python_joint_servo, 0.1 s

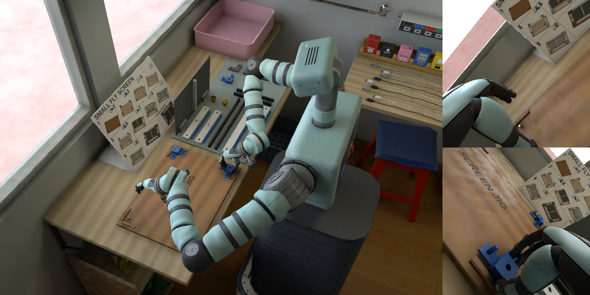R joints 81 32 -113 125 47 -97 153, 350 -49 35, 6 1 -100, 99 15 6, 31, tips 13 11 105, 18 58 105, 2 51 108. L joints 44 65 -49 114 55 -76 84, 516 253 130, 10 -1 -99, -99 0 -10, 81, tips 13 10 103, 18 -89 104, 3 -90 105. Torso joints 287. Base. Camera -74 952 1384, 28 -60 -75, -91 -41 0
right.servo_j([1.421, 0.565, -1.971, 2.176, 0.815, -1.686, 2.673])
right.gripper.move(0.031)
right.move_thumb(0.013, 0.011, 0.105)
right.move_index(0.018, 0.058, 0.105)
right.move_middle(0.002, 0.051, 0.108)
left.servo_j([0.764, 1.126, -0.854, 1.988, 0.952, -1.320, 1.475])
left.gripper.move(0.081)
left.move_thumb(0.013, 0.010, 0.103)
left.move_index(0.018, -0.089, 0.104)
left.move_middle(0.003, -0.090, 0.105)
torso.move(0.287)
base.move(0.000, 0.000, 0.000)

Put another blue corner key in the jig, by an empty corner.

right.servo_j([1.419, 0.565, -1.972, 2.179, 0.813, -1.693, 2.678])
right.gripper.move(0.033)
right.move_thumb(0.013, 0.010, 0.105)
right.move_index(0.018, 0.060, 0.105)
right.move_middle(0.003, 0.052, 0.107)
left.servo_j([0.763, 1.128, -0.853, 1.990, 0.952, -1.321, 1.476])
